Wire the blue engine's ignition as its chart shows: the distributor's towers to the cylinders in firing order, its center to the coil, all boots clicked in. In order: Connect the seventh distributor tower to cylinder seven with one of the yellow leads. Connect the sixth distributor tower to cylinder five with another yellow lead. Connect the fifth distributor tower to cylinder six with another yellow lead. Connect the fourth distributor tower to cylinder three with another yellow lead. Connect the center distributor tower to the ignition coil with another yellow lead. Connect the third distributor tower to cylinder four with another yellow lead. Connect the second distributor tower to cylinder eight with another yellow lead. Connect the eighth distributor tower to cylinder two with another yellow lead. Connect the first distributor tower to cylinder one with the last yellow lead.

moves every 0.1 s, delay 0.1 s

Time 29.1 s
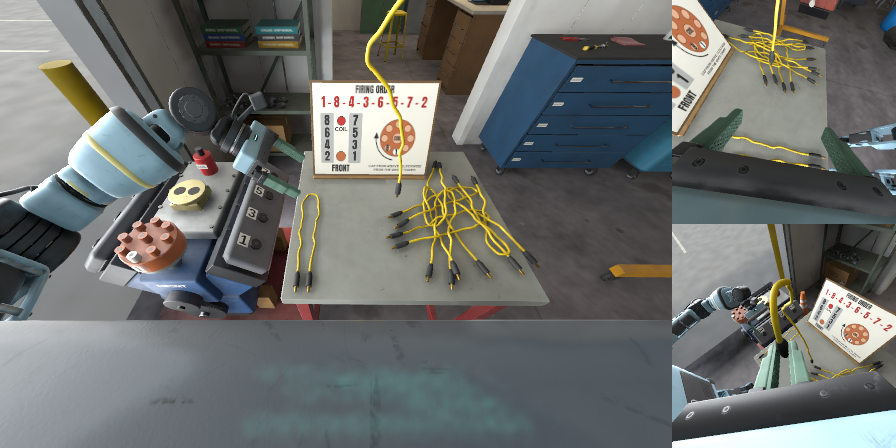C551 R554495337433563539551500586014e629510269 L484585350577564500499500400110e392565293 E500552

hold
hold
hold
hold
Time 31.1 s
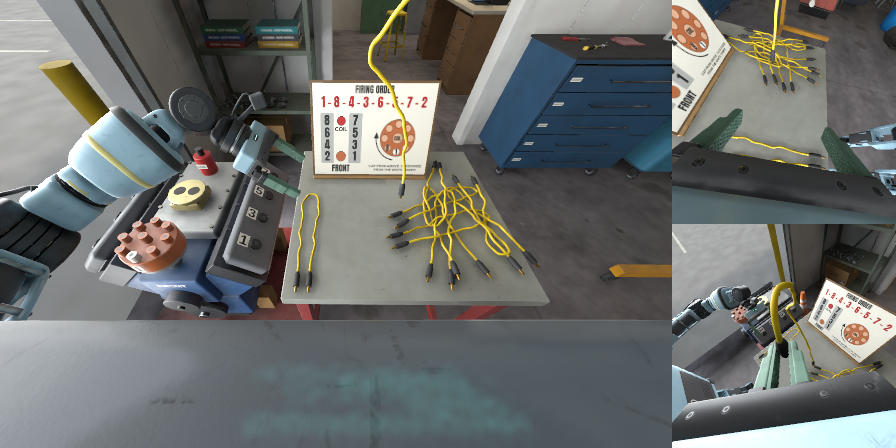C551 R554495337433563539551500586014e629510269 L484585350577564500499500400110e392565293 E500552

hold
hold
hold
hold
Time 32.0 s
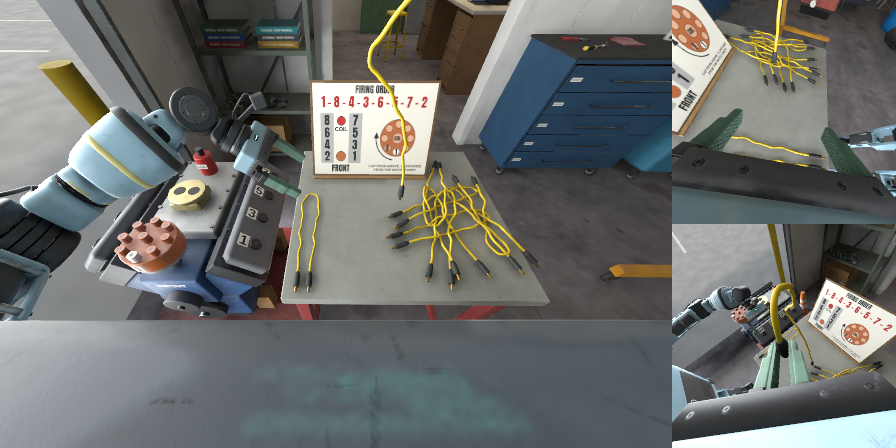C551 R554495337433563539551500586014e629510269 L485585350577564501501500400110e393565293 E500552

L545518506500486500500e518504512
L552521507501484500500e524504514
L553521507501484500500e530506515
L555521507500483499500e537507515
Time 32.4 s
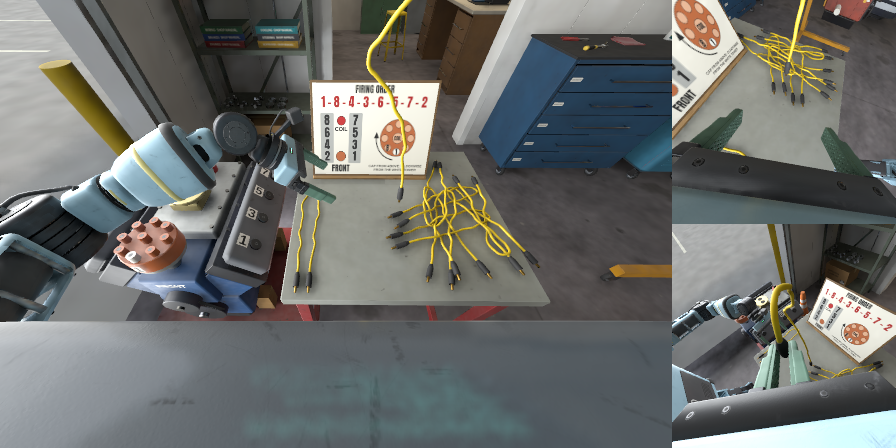C551 R554495337433563539551500586014e629509269 L503592352575565515519500402110e401567298 E500552

L554523507500483499500e542510514
L552521508500484500500
L548520509500487500500
L541519512501491500500
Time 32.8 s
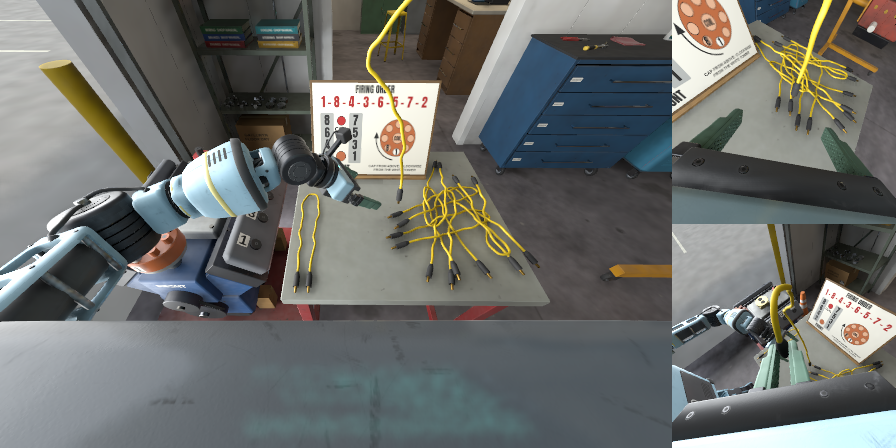C551 R554495337433563539551500586014e629509269 L526602355569565532542500409110e418571304 E500552

L535518514501495500460
L528515515500498500460
L523513514500499500460
L518509511500499500467
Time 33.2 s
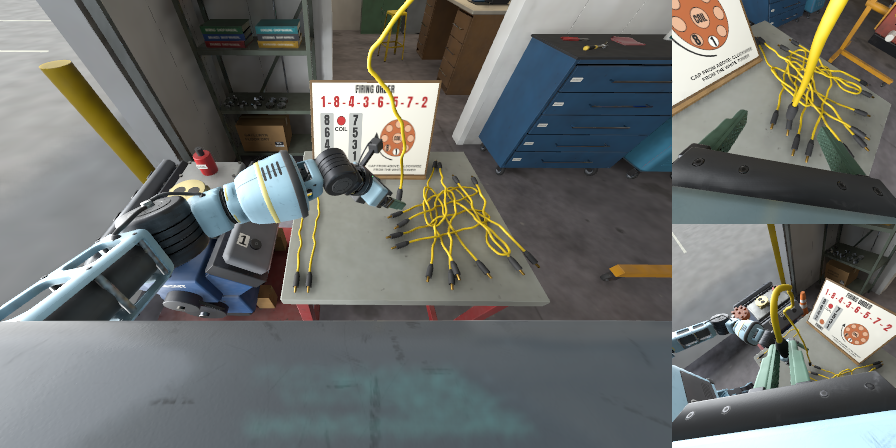C551 R554495337433563539551500586014e629509269 L541609360567564538549500413090e436575305 E500552

L513506507
L508502505
L505501503
hold
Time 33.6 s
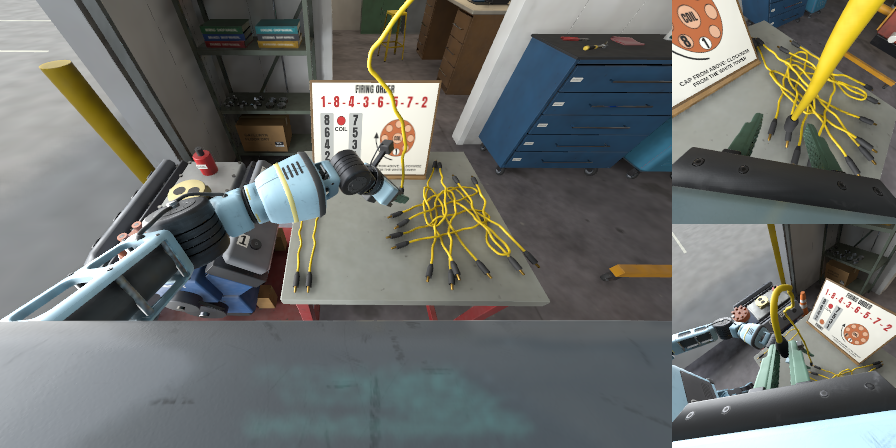C551 R554495337433563539551500586014e629509269 L548612364566564538550500413057e444575305 E500552

L500501501
hold
L500500500
hold
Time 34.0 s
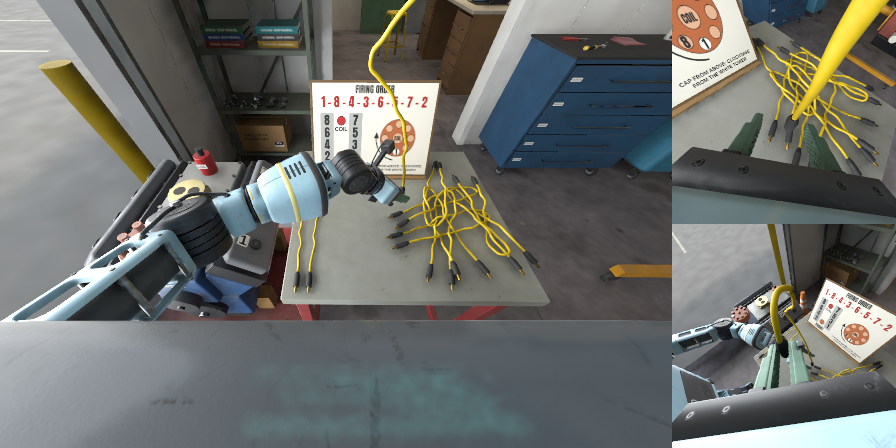C551 R554495337433563539551500586014e629509269 L548612364566564538550500413057e445575305 E500552

hold
hold
hold
hold
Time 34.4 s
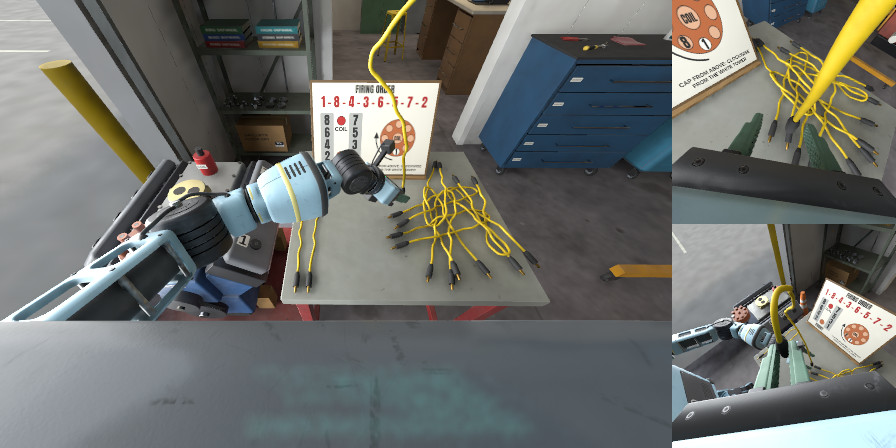C551 R554495337433563539551500586014e629509269 L548612364566564538550500413057e445575305 E500552

hold
hold
hold
L505501497499500495478
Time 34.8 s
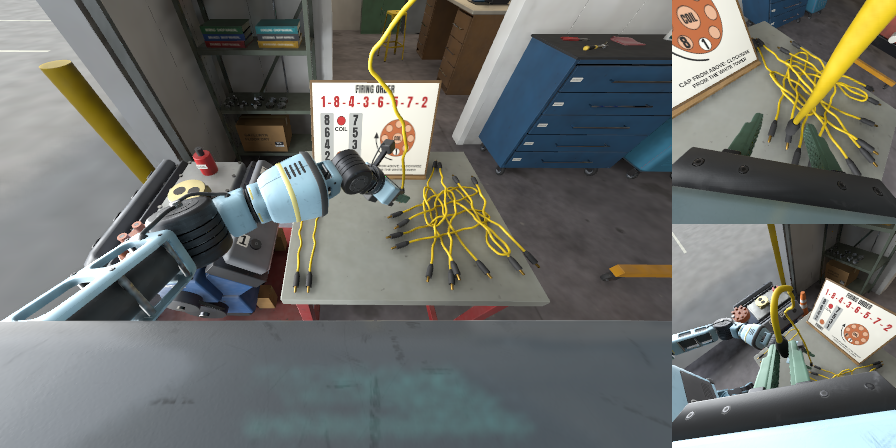C551 R554495337433563539551500586014e629509269 L548612364566564538550500413057e445575305 E500552

L509501495497500490460
L506501496498500492460
L502499499499500497465
hold
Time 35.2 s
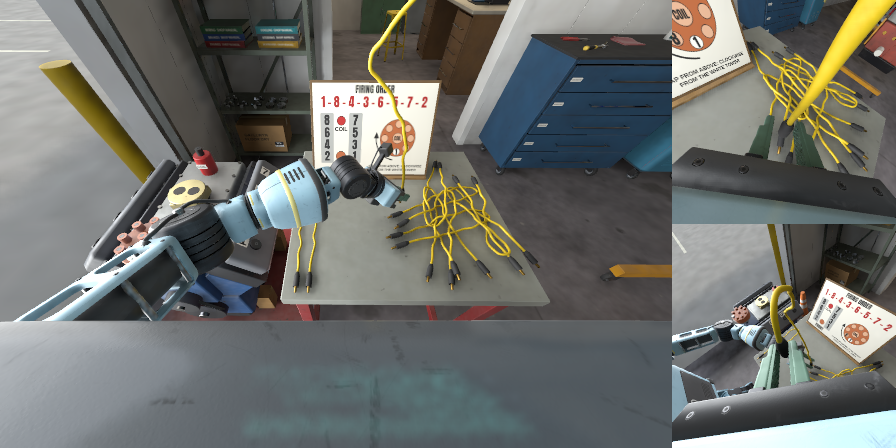C551 R554495337433563539551500586014e629509269 L551612363572559537550493414021e444578304 E500552

hold
hold
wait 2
R505504505499504501500 L498496499
R511509510497509502500 L494491497
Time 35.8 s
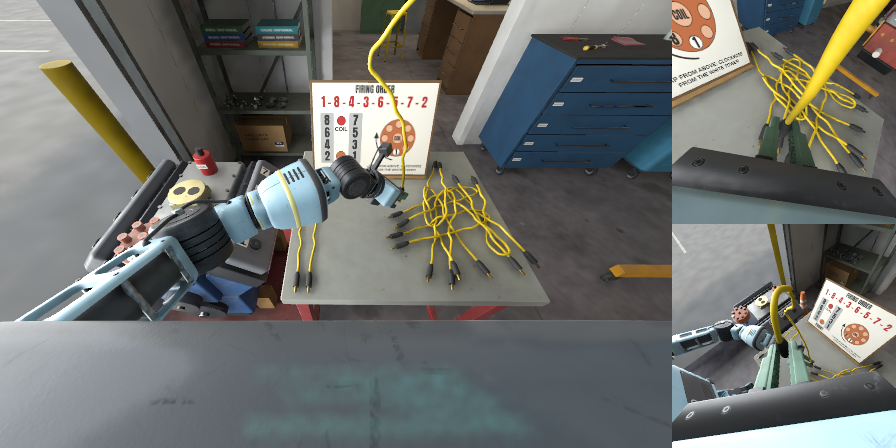C551 R554495337433563539551500586014e629509269 L551612363572559536550492414014e444578304 E500552

R519517516494515503500 L489483495501500501500
R526523522492521504500 L485476492e479488505
R530528526491525506500 L481469490500500501500
R532529527491527507500 L478465490500501502500
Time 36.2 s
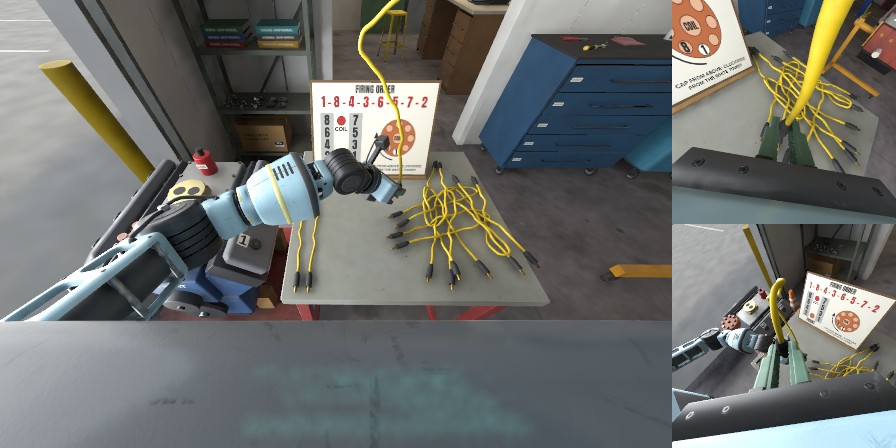C551 R562502344440564548568509573014e632512267 L546605361572559537550494414014e438576305 E500552

R533530528492528507500e509508492 L478463489500501502500
R533529528493528508500e507506493 L478463489500500502500
R533529528494527509500e506508495 L478463489
R534529527495527510500 L478463489500500502500
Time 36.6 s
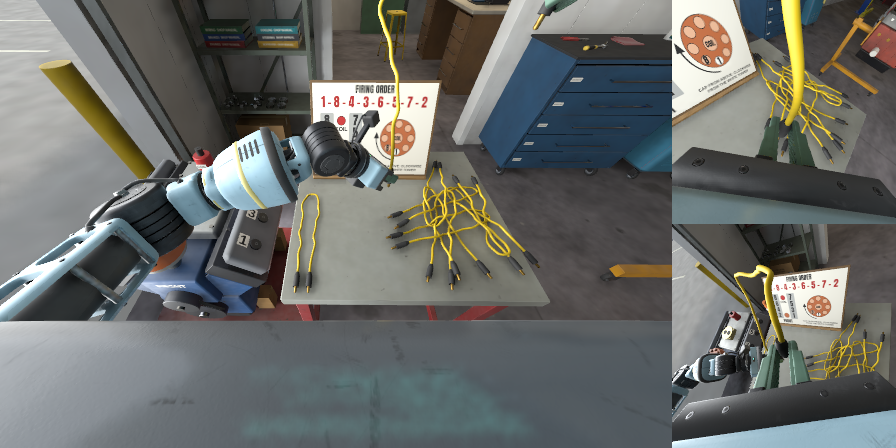C551 R576514356455565561589526538014e635516264 L537590356570561537550495414014e428568307 E500552

R534529527496528510500 L478463489501501502500
R534530527496528511500 L477464488
R533529527498527511500 L477464489500500501500
R533529527500527511500 L477463489500500502500
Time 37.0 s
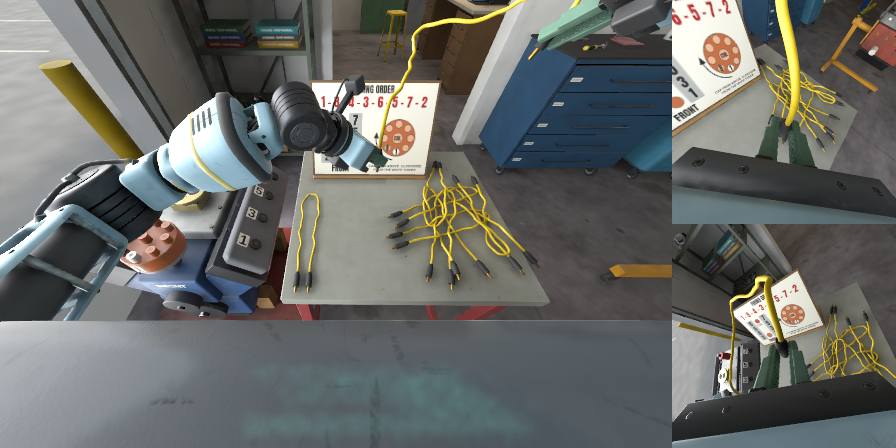C551 R590527368471564572591542499014e637521264 L527574352569562537550497413014e419561307 E500552

R534529527501528511500e499503504 L478463489
R534528527502528511500e497503507 L478464489500500502500e483476497
R532526525503527510500e496505510 L480468490500500502500
R529524523503524509500 L483471492
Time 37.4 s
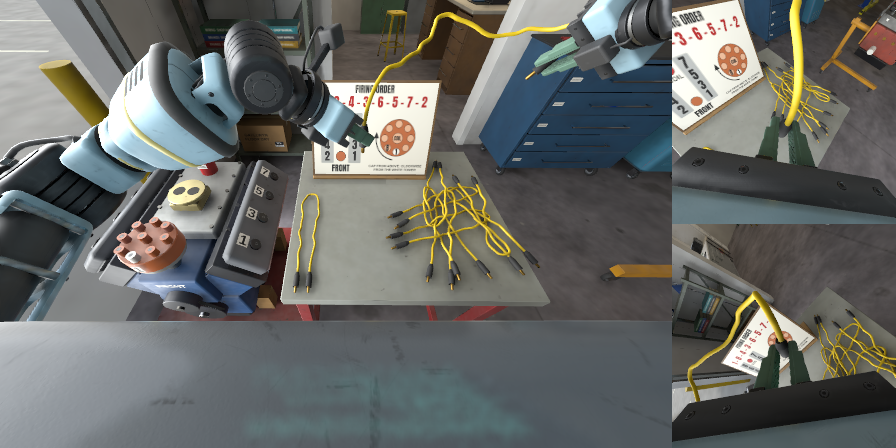C551 R605539380492560579575557465014e637523266 L517558347567564538550498413014e411551306 E500552

R523519517503519507500 L488481494500500501500
R515512511503512505500 L492487496
R507505505502506502500 L497494498
L499498499
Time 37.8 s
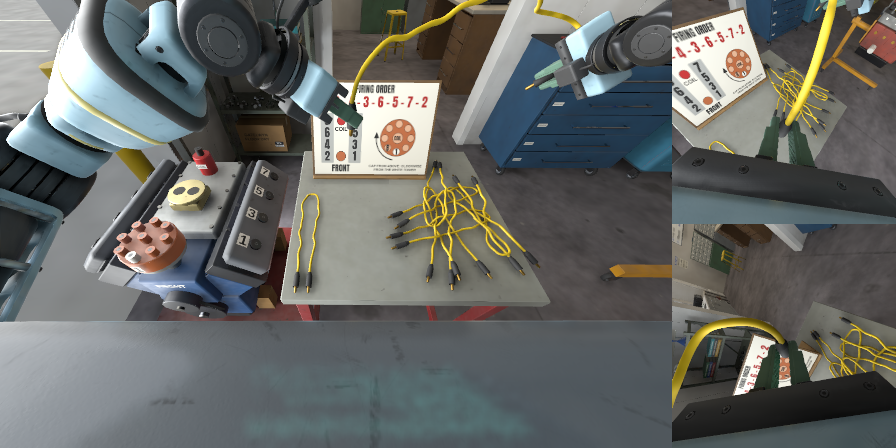C551 R615548387508557582556566449014e635525270 L512549344566565538550500413014e408546305 E500552

hold
hold
R500500500
hold
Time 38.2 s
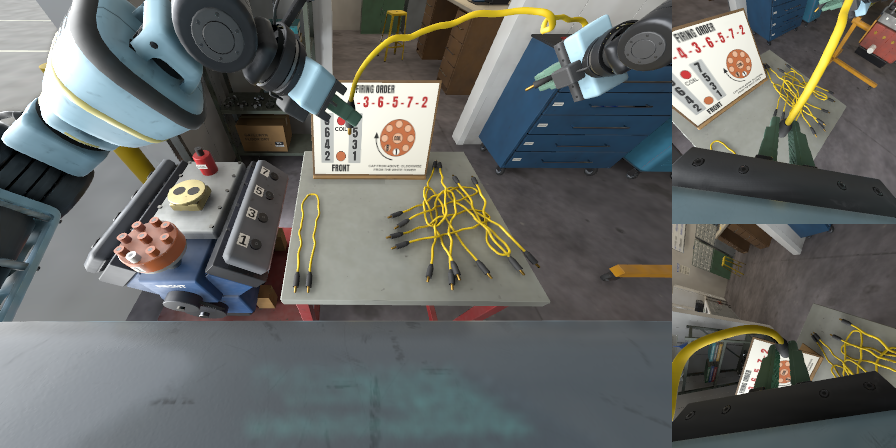C551 R615548388509556582555566449014e635526270 L511548344566565538550500413014e407545305 E500552

hold
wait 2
B500501501
B501504506
B502509513
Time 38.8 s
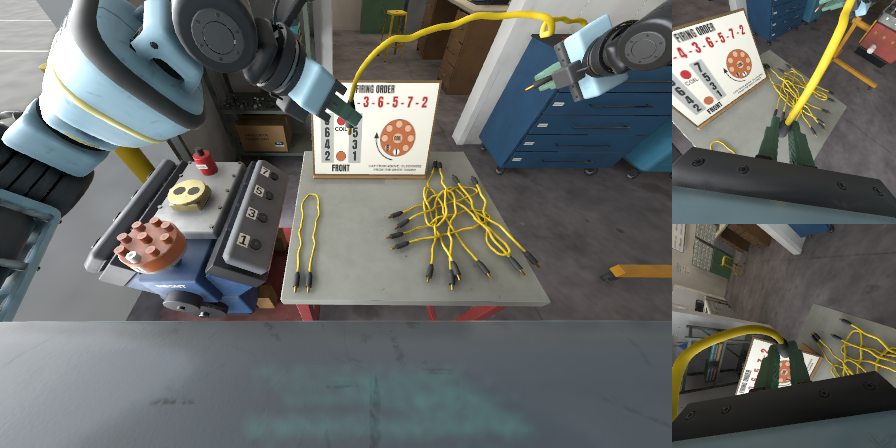C551 R615548388509556582555566449014e635526270 L511549344566565538550500413014e407545305 E500552

R498500500499500500500 B504515521
B505520528
B505525534
R499499501 B506529539
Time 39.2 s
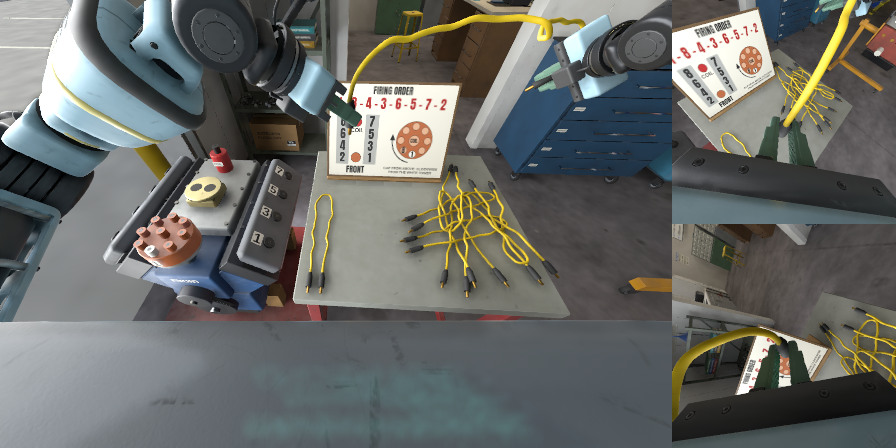C551 R615548388509557582555566448014e635525270 L511549344566565538550500414014e407545305 E500552

B507532543
B507534547
B507536549
L499500500 B507537550
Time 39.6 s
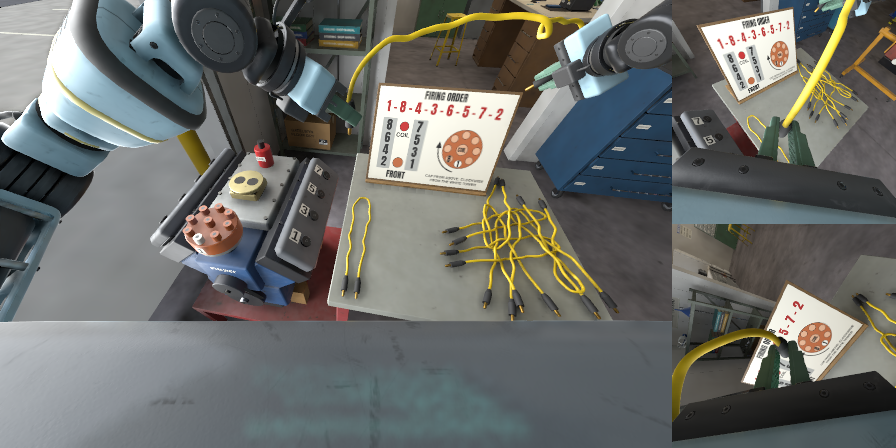C551 R615548388509557582555566448014e634525270 L511548344566565538550500413014e407545304 E500552

B507537551
B507536550
B507534548
B506532544
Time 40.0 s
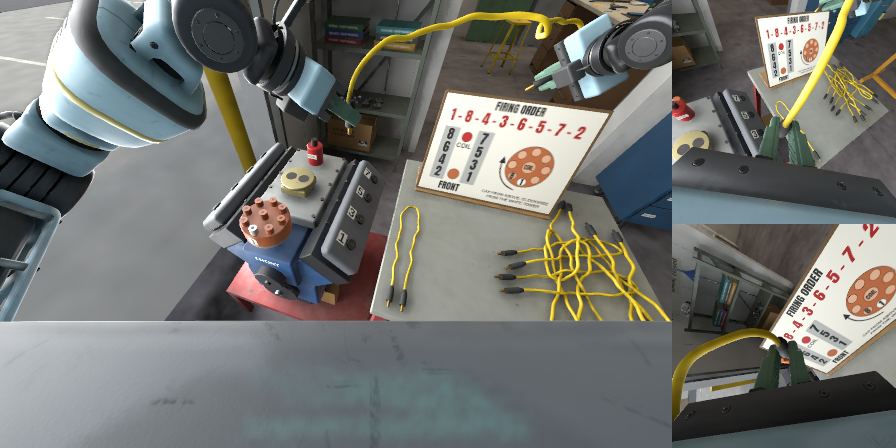C551 R615548388509557582555566448014e635525270 L511549344566565538550499413014e408545304 E500552

B506529540
B505525535
B505521529
B504516522
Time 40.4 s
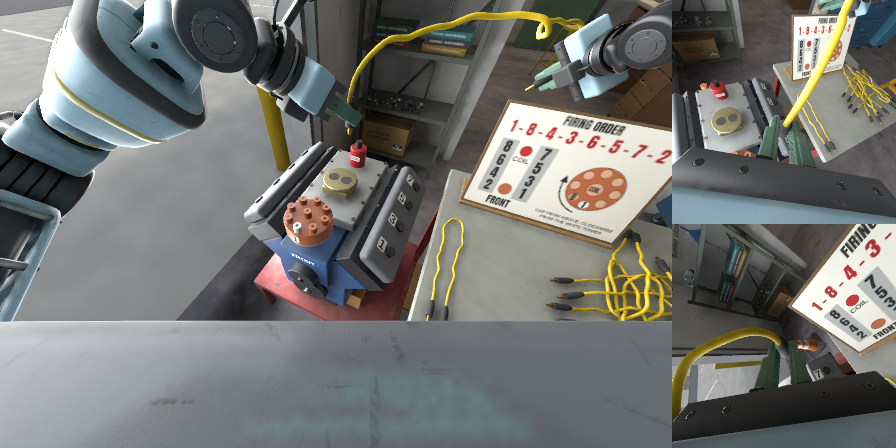C551 R615548388509557582555565448014e635525270 L511549344566565538550499413014e408545304 E500552

B503511515
B501506508
hold
hold
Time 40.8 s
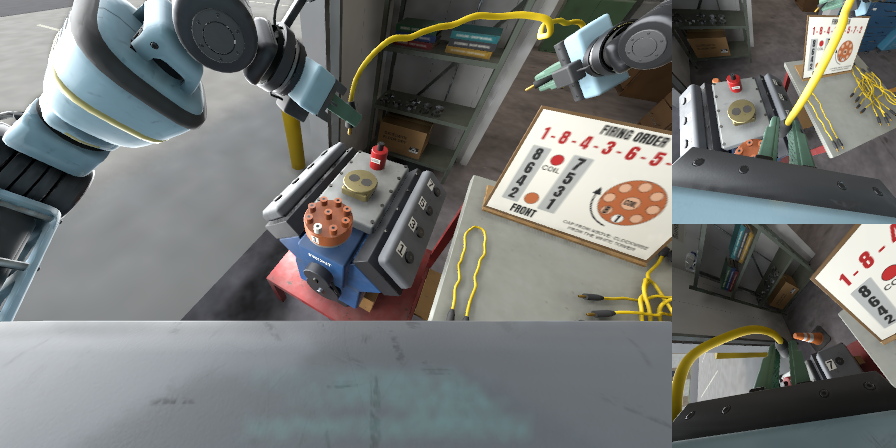C551 R616548388509557582555565448014e635525270 L511549344566565538550499413014e408545304 E500552

hold
hold
hold
hold
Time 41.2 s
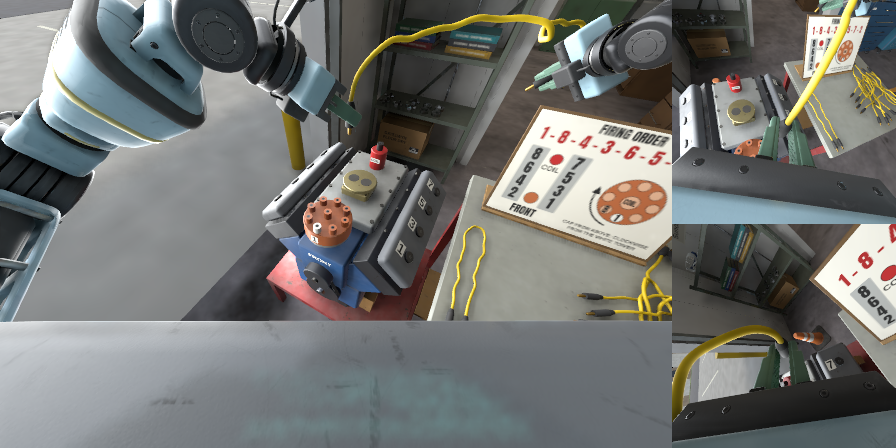C551 R615548388509557582555566448014e635525270 L511549344566565538550500413014e407545305 E500552

hold
hold
R500508500 L500505500
R499519500 L500511500
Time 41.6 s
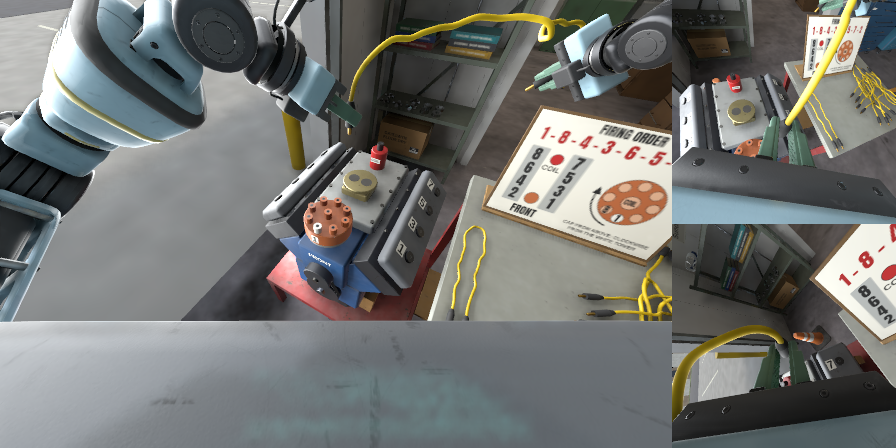C551 R615548388509557582555566448014e635525270 L511549344566565538550500413014e407545305 E500552

R499535501 L499520501
R499547501 L499527501
R498555501e502517502 L499535501
R498557500e500517505 L499539501
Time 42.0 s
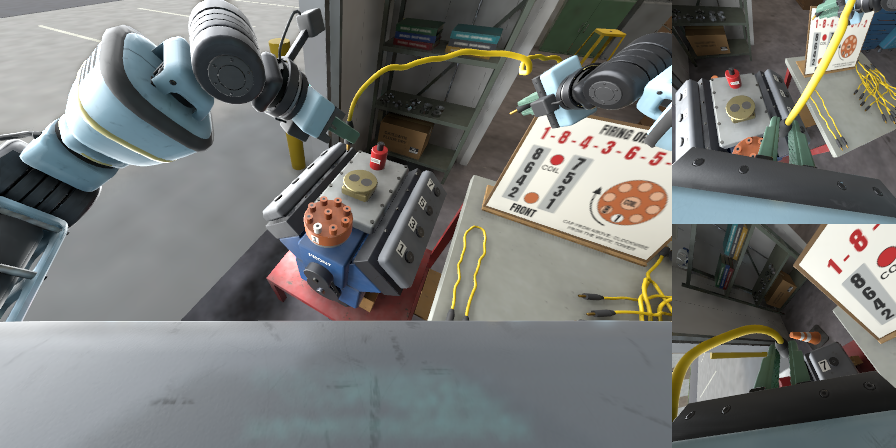C551 R615565388509557582555566448014e636531271 L511558344566565538550500413014e406550304 E500552

R497558500e499519506 L499542500
R498559500e497521508 L499542500
R498558501e496523508 L499542501
R498557501501500500500e494525509 L500540501
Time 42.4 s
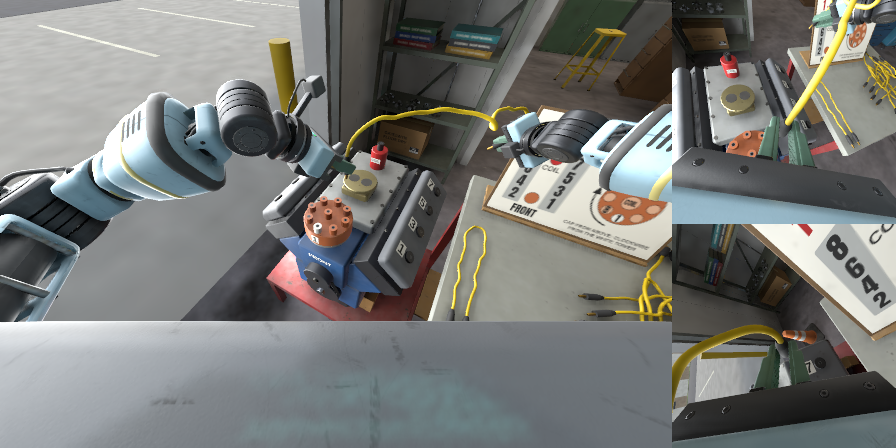C551 R614590389509557582555566448014e635539273 L511576344566565538550499413014e404560301 E500552

R498559500e493528510 L499540500
R498557501e491529510 L499534500
R496555501e489530511 L499531500
R493547503 L500526501
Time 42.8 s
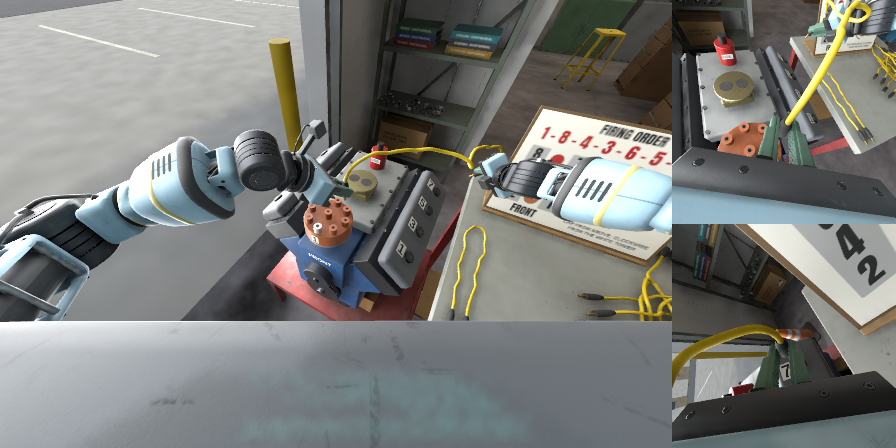C551 R613615389509557582554566448014e632550277 L510592344566565538550499413014e403569298 E500552

R488540506 L500526500500500501500
R485531509 L500524500
R483525510 L500521500
R483522509 L499518500
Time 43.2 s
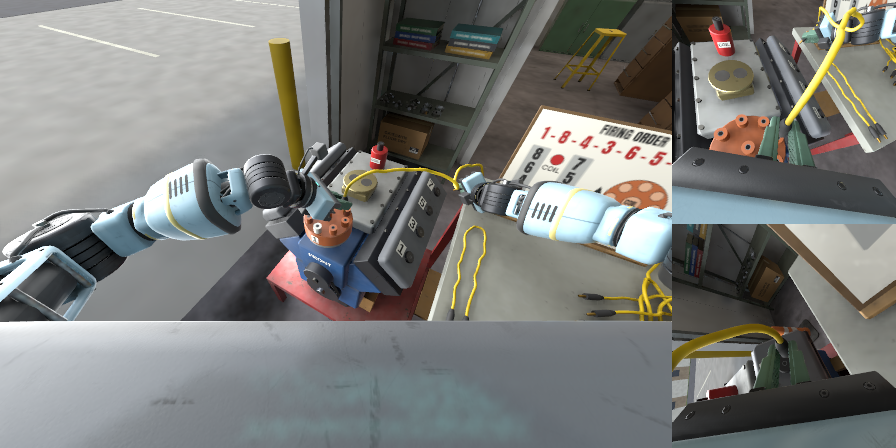C551 R608631392509557582554566448014e626562282 L510603345566565538550500413014e403575296 E500552

R487516506 L499513500
R492510504 L500508500
R496505502
hold
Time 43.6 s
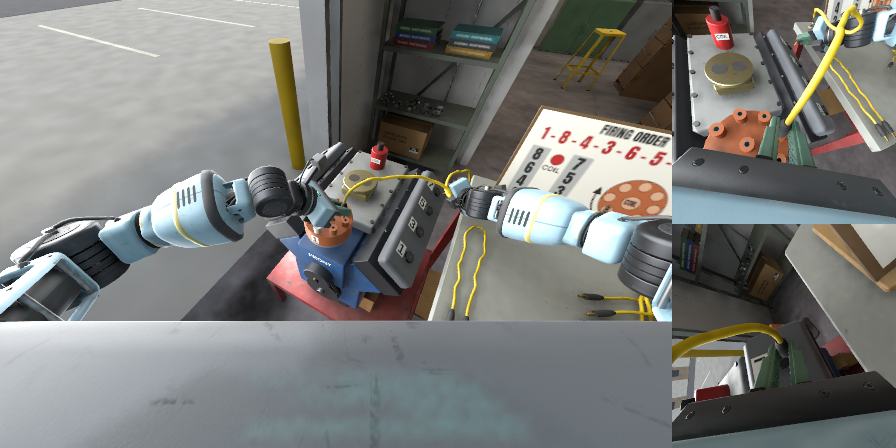C551 R603637395509557582554566448014e620568286 L510608344566565538550500413014e403578295 E500552

hold
hold
L500500500
R499498502 L501500501
R497495507e495495506 L503501502499500500500
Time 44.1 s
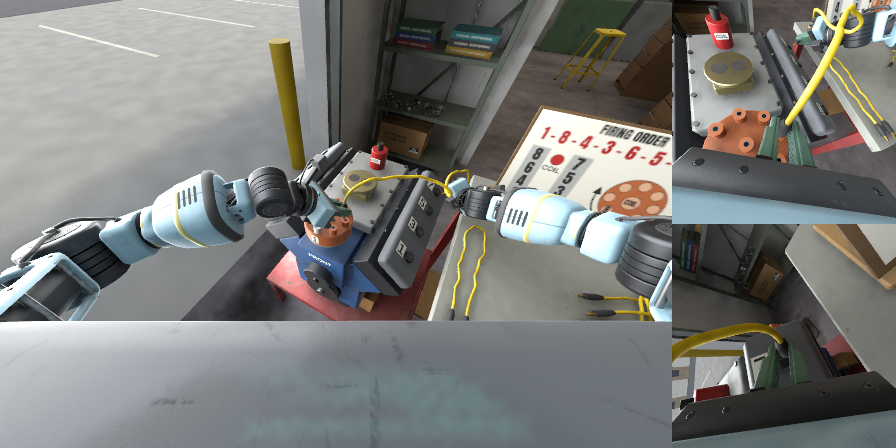C551 R602637395509557582554566448014e619568286 L511608345566565538550500413014e403578295 E500552

R495494508501500501500e494495507 L504502502
R496498505 L502503502
R498502502 L500504500
R498503501 L500504499500500500500
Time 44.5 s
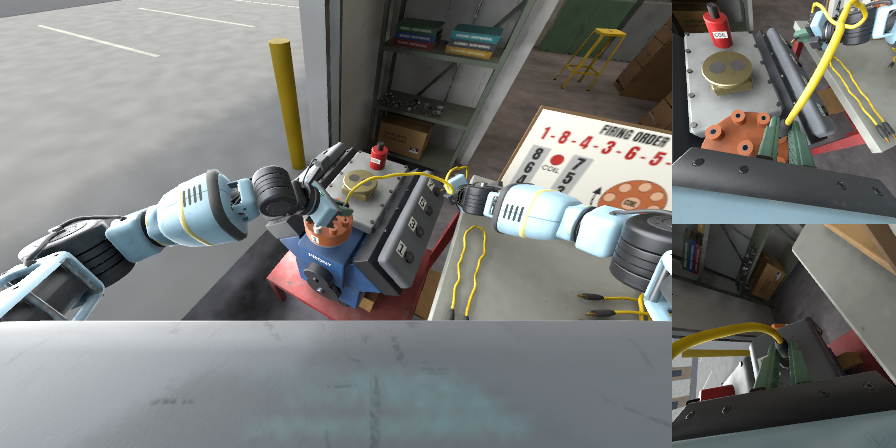C551 R601636398508556582554567449014e617567289 L512609345565566537550499413014e405578295 E500552

R497503501 L500505500
R497504502 L500505500
R497505502 L500506500
R496504502 L500505500
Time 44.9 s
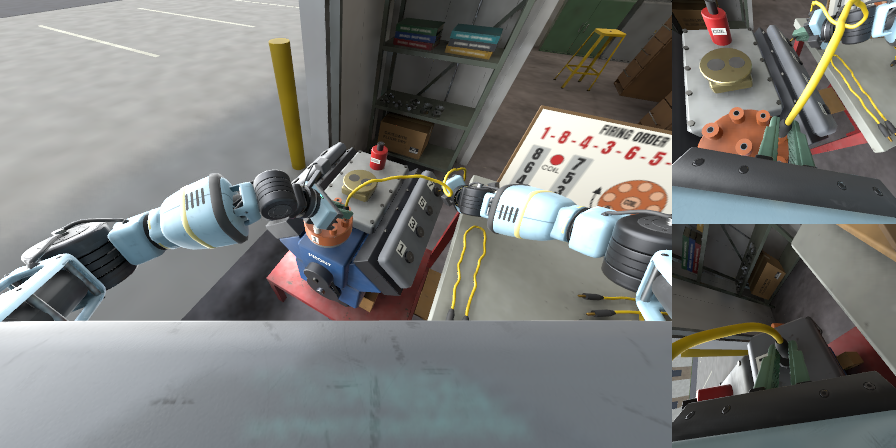C551 R600637399509556582554567449014e616568289 L512611345565566537550499413014e405579295 E500552

R497503501 L500504500
L500504500
R498502501
hold
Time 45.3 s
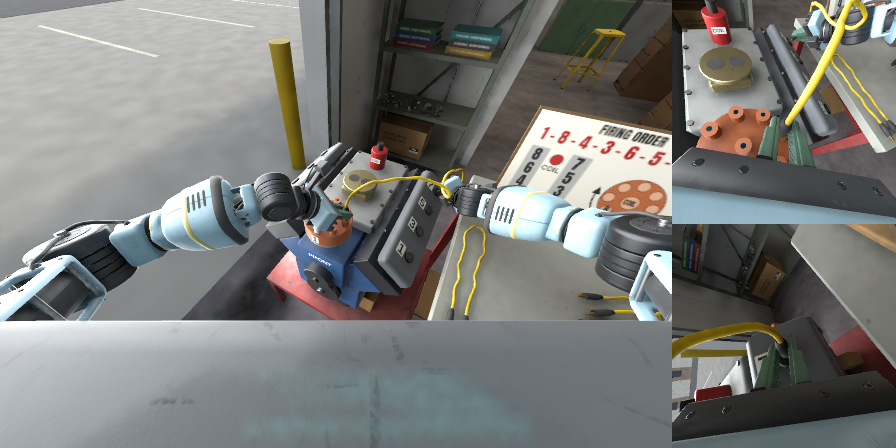C551 R599638399509556583554567449014e615569290 L512612345566566538550500413014e405580295 E500552

hold
R497504502 L500506500
R495506503 L500510500
R494508504 L500512500
R493508504 L500512500
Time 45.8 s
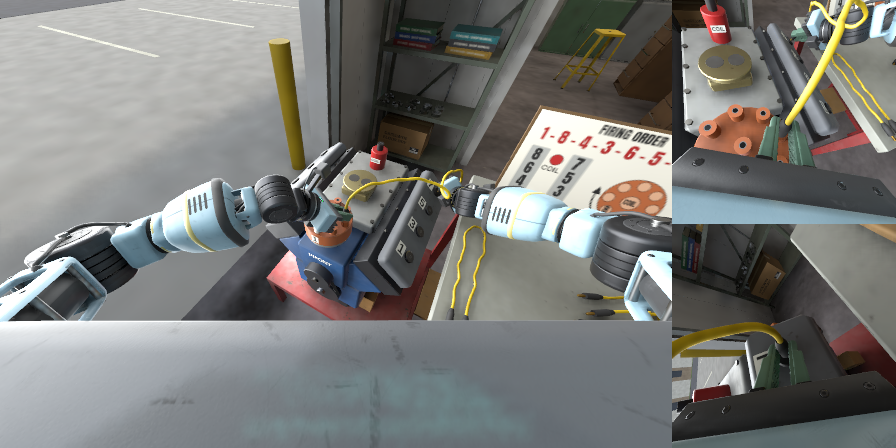C551 R598639400509556583554567449014e614570291 L512614346566565538550500413014e405581295 E500552

R492510505 L500514501
R491511505 L500516501e501501501
L500513500e501500502
R493508504 L500513500e502502501
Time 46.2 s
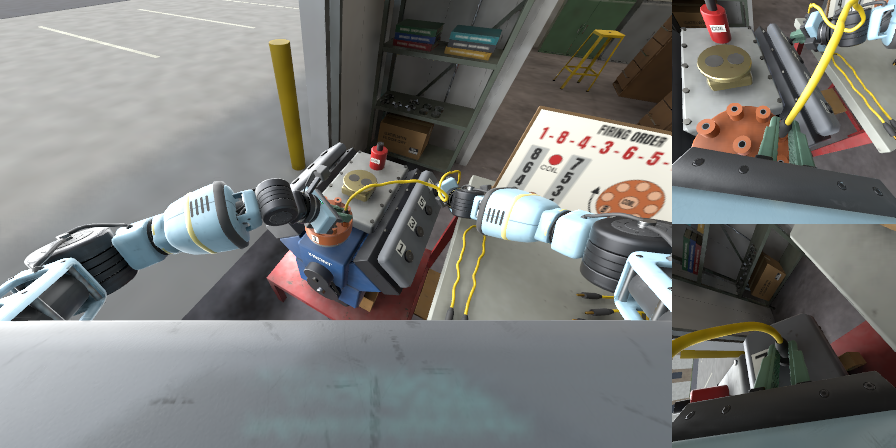C551 R597640401510555583554567449014e612572292 L512615346566564538550500413014e405581295 E500552

Le503504500
hold
R494508504 L500512500
R496505503 L500508500
R498502501 L500504500
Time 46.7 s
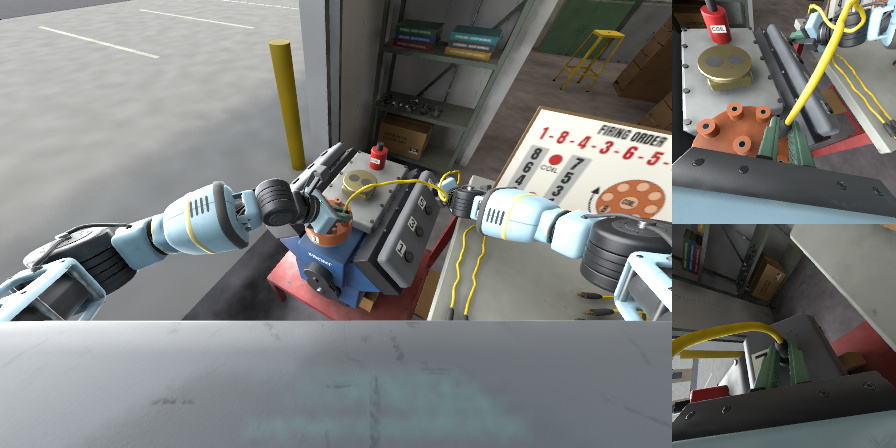C551 R597640401510555583554567449014e612572292 L512615346566564539550500413014e404581295 E500552

R500500500 L500501500
R500498500 L500499500
R500498500
hold
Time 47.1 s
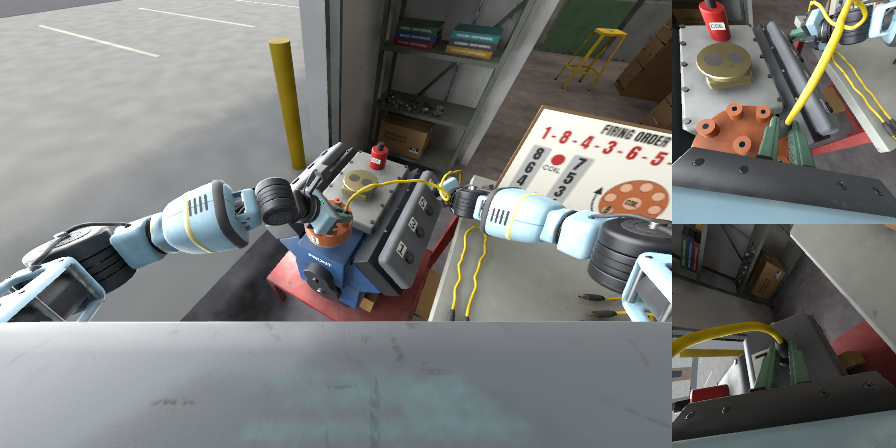C551 R598640399509556582554567449014e613571290 L512615345566566537550499413014e404580294 E500552

hold
R500499500500500500510 L499499500500500500510
R499500500500500500518 L499500500500500500512
hold
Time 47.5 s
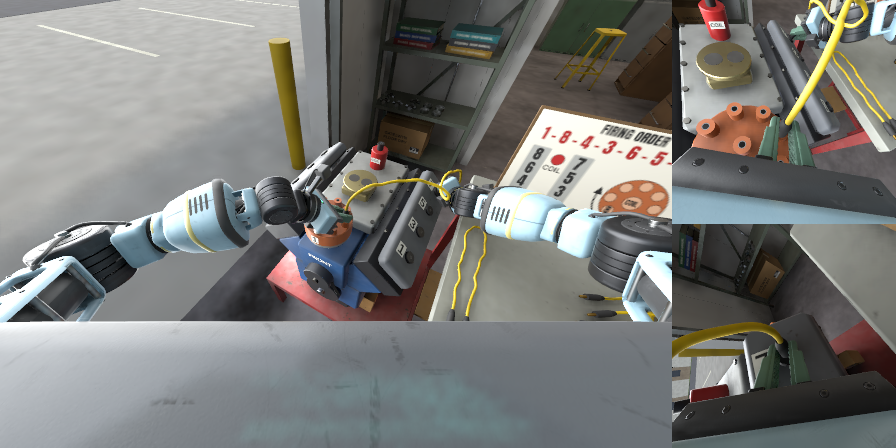C551 R597639400509556582554567449020e613570290 L512615345565566537550499413017e404580294 E500552

R500505498
R501499495 L500501500
R501494490 L498499499
R501487482 L496496497
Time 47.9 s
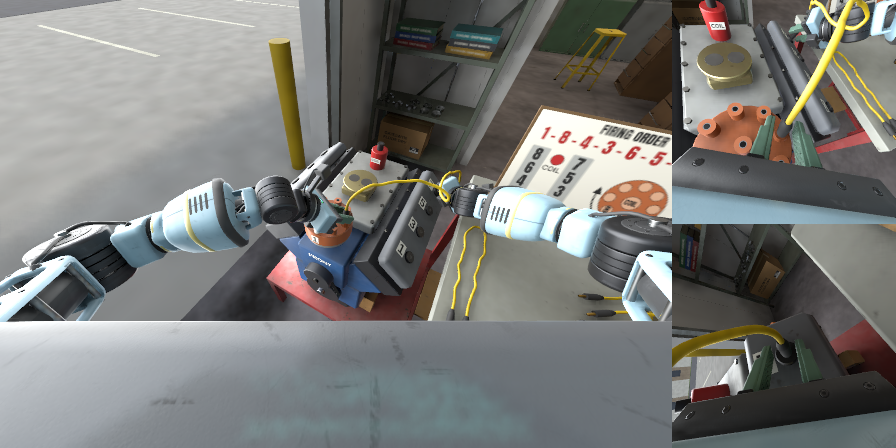C551 R597639399509556582554567449032e614570290 L511615345565566537550499413026e405580294 E500552

R501482476500499498500e525484484 L494493496
R501480475500495494500e524480485 L493490495
R501481476498491488500e521480486 L491488494
R502482478497487482500e517479488 L490487494
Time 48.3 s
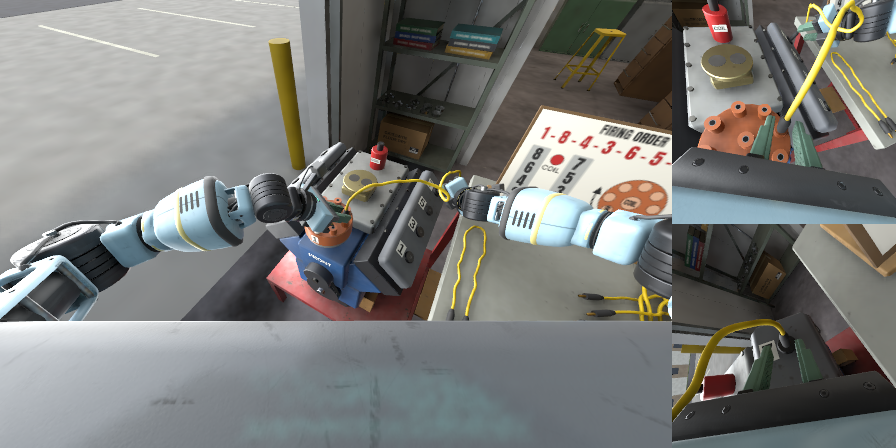C551 R598632390509556583558565450032e623564284 L509611344565566537550499413026e402578294 E500552

R502484481497484477500e514478490 L490485494
R503484482497483475500 L490483495
R503486481496482474500 L491483495
R502483482496482475500 L493479496
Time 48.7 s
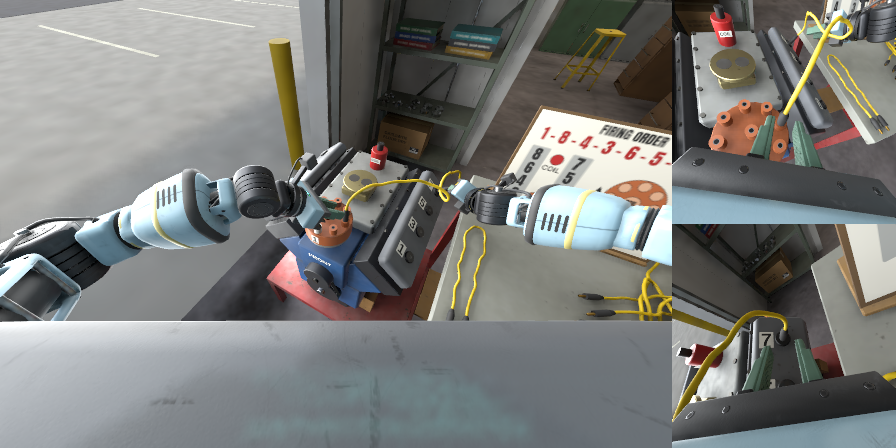C551 R599625381509556582584540464032e630555279 L505605341565566537550499413026e397575293 E500552

R502482483496483476500 L495478496501500499500
R502476487497487481500 L495477497
R502468491498491487500 L496475497501500499500
R501459496499495493500 L497474498
